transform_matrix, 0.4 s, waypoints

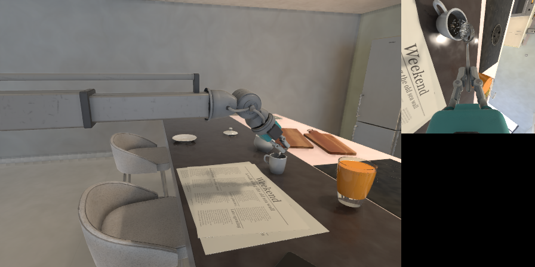R 698 908 118, 35 63 -70, 37 59 72, 7. Camera 933 260 339, -63 73 -27, 75 66 1
matrix: -0.860 0.371 0.351 0.698 0.510 0.590 0.625 0.908 0.025 0.717 -0.697 0.118; gripper: 0.007

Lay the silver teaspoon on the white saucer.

matrix: -0.897 0.013 0.442 0.691 0.354 0.619 0.701 0.913 -0.265 0.786 -0.559 0.145; gripper: 0.001
